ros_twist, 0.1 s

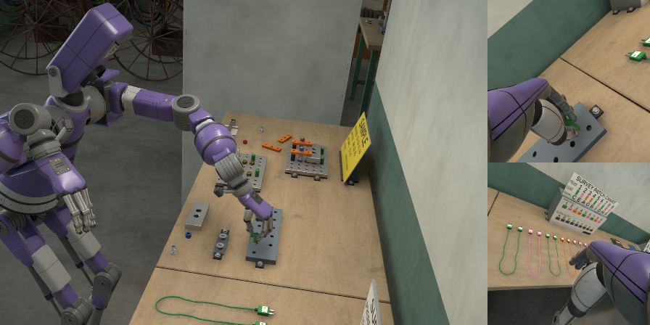R 375 -407 319, 0 0 -100, 92 -38 0, 96, tips 15 -12 123, 21 106 124, 4 106 125, -13 107 122. L 698 -8 75, 0 0 -100, -100 5 0, 7, tips 15 -36 124, 23 -58 125, 6 -58 126, -10 -40 61. Base. Camera 963 -1136 954, -24 84 -48, 95 31 7

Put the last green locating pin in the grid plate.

right_twist: {linear: {x: 0.000, y: 0.000, z: 0.000}, angular: {x: 0.00, y: 0.00, z: 0.00}}
right_gripper: {position: 0.096}
right_thumb: {thumb_x: 0.000, thumb_y: 0.000, thumb_z: 0.000}
right_index: {index_x: 0.000, index_y: 0.000, index_z: 0.000}
right_middle: {middle_x: 0.000, middle_y: 0.000, middle_z: 0.000}
right_ring: {ring_x: 0.000, ring_y: 0.000, ring_z: 0.000}
left_twist: {linear: {x: -0.060, y: 0.221, z: 0.025}, angular: {x: 0.01, y: -0.02, z: 0.54}}
left_gripper: {position: 0.000}
left_thumb: {thumb_x: 0.000, thumb_y: -0.010, thumb_z: -0.005}
left_index: {index_x: 0.005, index_y: 0.011, index_z: -0.009}
left_middle: {middle_x: 0.001, middle_y: 0.012, middle_z: -0.011}
left_ring: {ring_x: 0.000, ring_y: 0.000, ring_z: -0.010}
cmd_vel: {linear: {x: 0.000, y: 0.000}, angular: {z: 0.00}}
